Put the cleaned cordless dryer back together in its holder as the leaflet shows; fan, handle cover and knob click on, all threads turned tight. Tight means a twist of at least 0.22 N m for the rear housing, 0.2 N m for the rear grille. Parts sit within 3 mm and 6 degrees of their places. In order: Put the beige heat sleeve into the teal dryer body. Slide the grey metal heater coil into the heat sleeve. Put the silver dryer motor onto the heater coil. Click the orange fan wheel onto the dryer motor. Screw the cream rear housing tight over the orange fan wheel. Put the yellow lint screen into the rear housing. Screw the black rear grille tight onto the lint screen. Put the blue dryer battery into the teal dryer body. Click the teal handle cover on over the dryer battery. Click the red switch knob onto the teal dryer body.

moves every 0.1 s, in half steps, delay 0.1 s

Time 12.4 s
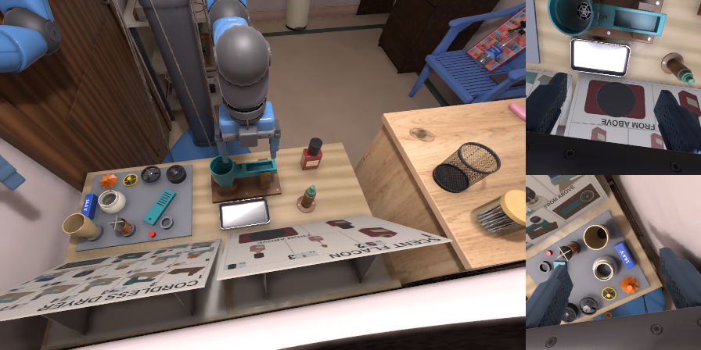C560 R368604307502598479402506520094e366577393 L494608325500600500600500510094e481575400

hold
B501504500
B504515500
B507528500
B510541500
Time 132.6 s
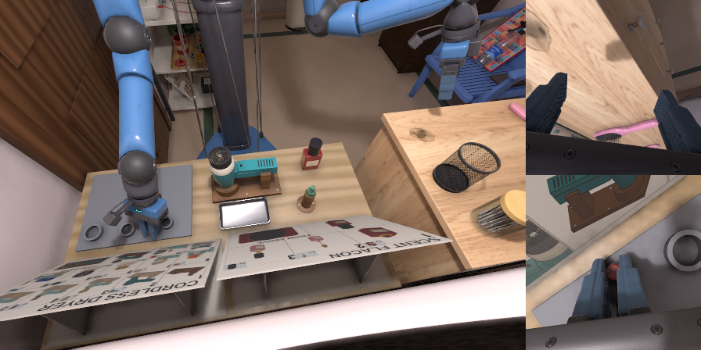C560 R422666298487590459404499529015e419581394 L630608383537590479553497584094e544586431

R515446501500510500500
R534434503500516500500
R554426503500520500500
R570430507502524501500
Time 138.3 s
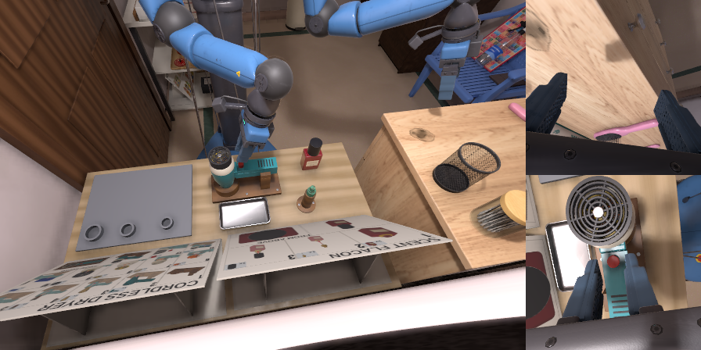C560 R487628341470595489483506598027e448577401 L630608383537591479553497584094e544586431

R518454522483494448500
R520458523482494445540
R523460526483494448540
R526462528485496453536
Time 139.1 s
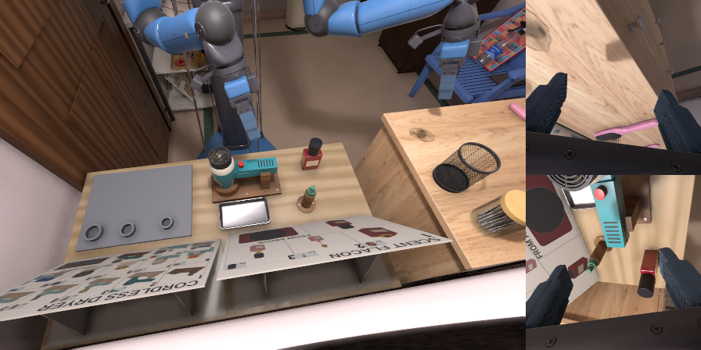C560 R496614352530591470489534593094e425589421 L630607383537590479553497584094e544586431

hold
hold
hold
hold
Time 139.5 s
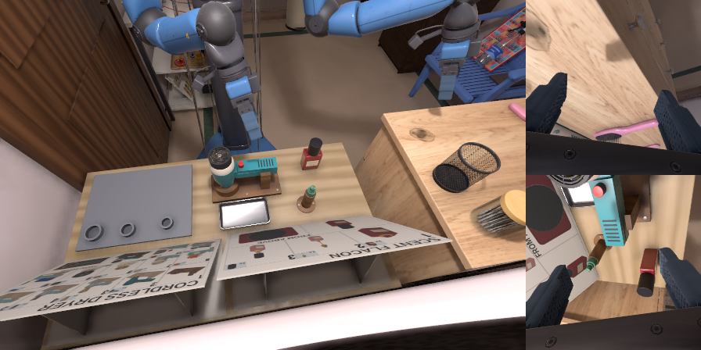C560 R496614352530591470489534593094e425589422 L630608383537590479553497584094e544586431

hold
hold
hold
hold
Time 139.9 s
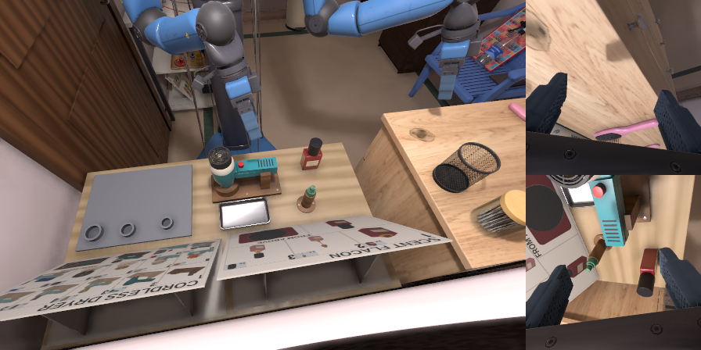C560 R496614352530591470489534593094e425589422 L630608383537590479553497584094e544586431

hold
hold
hold
hold
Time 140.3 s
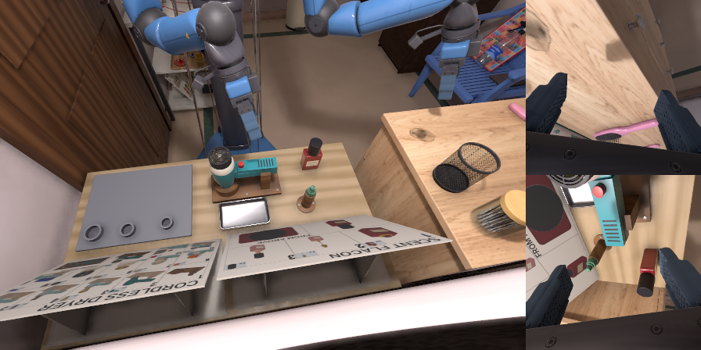C560 R496614352530591470489534593094e425589422 L630608383537590479553497584094e544586431

done
